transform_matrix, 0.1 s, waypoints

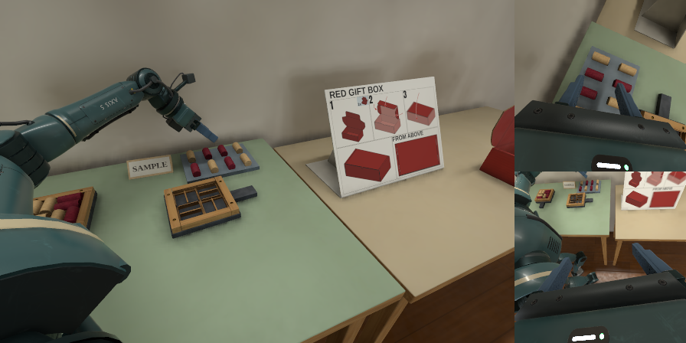R 249 -283 1215, 35 70 -62, 92 -37 10, 110. L 555 534 945, 61 -27 -75, -40 -92 0, 58. Base. Head 34 34. Camera 102 50 1248, 68 47 -56, 57 -82 0
right matrix: 0.161 0.923 0.350 0.249 0.605 -0.372 0.704 -0.283 0.780 0.098 -0.618 1.215; gripper: 0.110
left matrix: 0.688 -0.399 0.606 0.555 -0.297 -0.917 -0.266 0.534 0.662 0.003 -0.749 0.945; gripper: 0.058
base: 0.000 0.000 0.000
head: 0.601 0.594

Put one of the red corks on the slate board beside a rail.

right matrix: 0.161 0.923 0.349 0.249 0.605 -0.372 0.704 -0.283 0.779 0.098 -0.619 1.214
left matrix: 0.630 -0.540 0.558 0.574 -0.409 -0.842 -0.353 0.541 0.660 -0.006 -0.751 0.935
base: 0.000 0.001 -0.001
head: 0.596 0.593
